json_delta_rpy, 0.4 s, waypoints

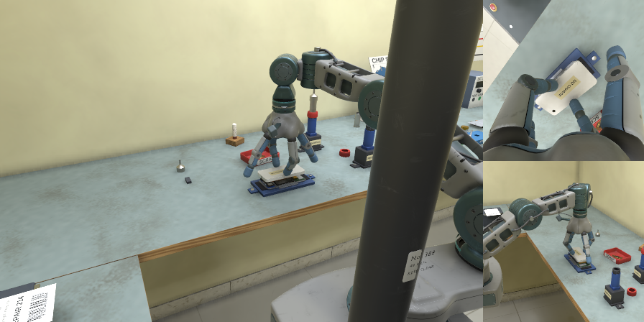R 511 9 61, 0 1 -100, 100 9 0, 38, tips 0 -27 157, 104 0 153, 0 30 158, -105 0 153. Base. Camera -247 356 465, 87 -26 -42, -30 -95 -3

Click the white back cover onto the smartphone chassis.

{"arm": {"position": {"x": 3.8, "y": -6.8, "z": -9.3}, "rotation": {"roll": -0.3, "pitch": -0.1, "yaw": -0.1}, "grip": 0.14, "thumb": {"thumb_x": 0.0, "thumb_y": 16.8, "thumb_z": -7.9}, "index": {"index_x": -6.2, "index_y": 0.0, "index_z": 2.4}, "middle": {"middle_x": 0.0, "middle_y": -29.2, "middle_z": -14.2}, "ring": {"ring_x": 0.1, "ring_y": 0.0, "ring_z": 0.1}}}
